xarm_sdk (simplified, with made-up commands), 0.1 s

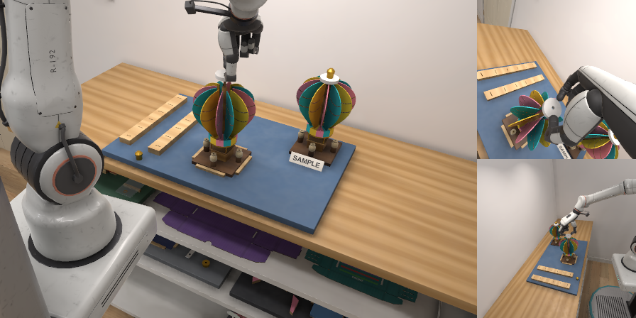R 557 -137 1140, 0 0 -100, 93 36 0, 24, tips 23 34 156, 24 95 156, 9 63 94, -14 59 84, -31 58 76. Base. Camera -405 -441 1613, 78 21 -59, 30 -95 5
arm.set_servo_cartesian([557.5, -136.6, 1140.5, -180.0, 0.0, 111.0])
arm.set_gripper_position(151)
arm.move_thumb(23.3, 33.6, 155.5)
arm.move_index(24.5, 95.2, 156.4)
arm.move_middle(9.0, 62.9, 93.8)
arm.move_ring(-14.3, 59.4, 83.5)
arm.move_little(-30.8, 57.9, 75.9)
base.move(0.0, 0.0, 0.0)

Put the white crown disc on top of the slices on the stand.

arm.set_servo_cartesian([556.2, -136.8, 1134.9, -180.0, 0.2, 110.9])
arm.set_gripper_position(58)
arm.move_thumb(23.5, 36.7, 154.4)
arm.move_index(25.0, 92.2, 155.3)
arm.move_middle(9.1, 62.4, 93.5)
arm.move_ring(-14.5, 59.3, 83.4)
arm.move_little(-30.1, 57.9, 76.0)
base.move(-0.1, -0.2, 0.0)
